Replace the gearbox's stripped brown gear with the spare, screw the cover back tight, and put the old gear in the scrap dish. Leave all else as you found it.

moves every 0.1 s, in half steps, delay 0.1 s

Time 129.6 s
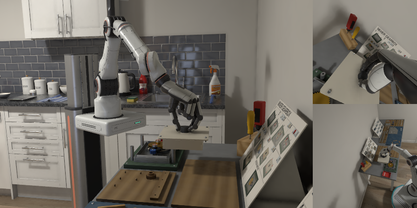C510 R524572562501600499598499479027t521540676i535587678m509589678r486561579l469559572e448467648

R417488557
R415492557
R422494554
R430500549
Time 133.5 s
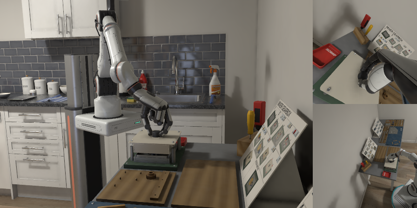C510 R497582580501600499598499482027t522539676i534587678m509588678r486561579l469559572e436459662

hold
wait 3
R498496502500502500500
hold
hold
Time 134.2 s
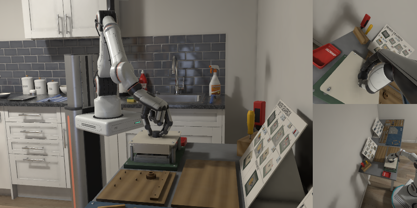C510 R497583580501600500598499481027t523539676i534587678m509588678r486561579l469559572e436459662

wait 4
R500494500502502498500
R500492498504502496500
R498492498504500498500
R498494502
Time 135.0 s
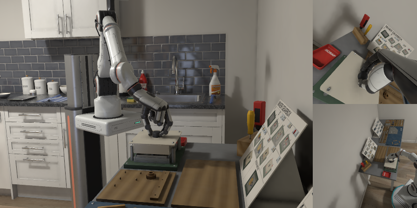C510 R498582580502600501598498480027t523539676i534587678m509588678r486561579l469559572e436459661

hold
hold
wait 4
R500496502
hold
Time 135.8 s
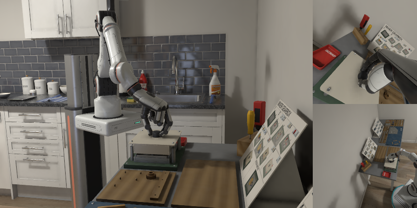C510 R497582580502600502598498481027t522539676i534587678m509588678r486561579l469559572e436459661

hold
R498496502
hold
hold
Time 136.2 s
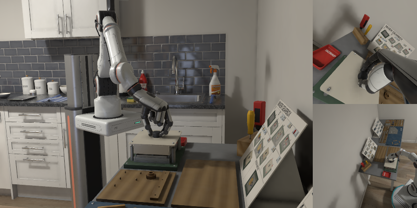C510 R498583580502600502598498481027t522539676i534587678m509588678r486561579l469559572e436460660

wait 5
R500498502
R500500502e500506502
R498500502
hold
